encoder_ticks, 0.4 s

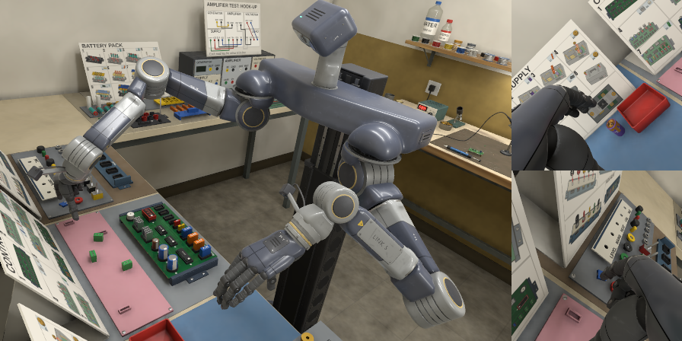R joints 31 101 -122 64 -97 83 -59, 584 -356 70, 0 2 -100, 4 -100 -2, 71, tips 15 -12 123, 15 105 123, 7 44 75, -10 40 66, -21 39 59. L joints 73 62 -64 128 56 -84 27, 440 235 191, 19 -4 -98, -96 20 -20, 96, tips 15 12 123, 21 -106 124, 4 -106 125, -13 -107 122, -28 -104 102. Torso joints 560. Base. Camera 832 599 741, -62 -62 -48, -75 64 14
2404,3194,656,2776,941,2997,1377,71,15,-12,123,15,105,123,7,44,75,-10,40,66,-21,39,59,2883,2758,1317,3508,2688,1096,2355,96,15,12,123,21,-106,124,4,-106,125,-13,-107,122,-28,-104,102,560,0,0,2048

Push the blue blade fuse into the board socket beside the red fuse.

2377,3191,663,2707,989,3080,1445,46,15,4,124,15,83,125,6,43,75,-10,41,66,-21,39,59,2883,2758,1317,3508,2688,1096,2355,96,15,12,123,21,-106,124,4,-106,125,-13,-107,122,-28,-104,102,560,0,0,2048
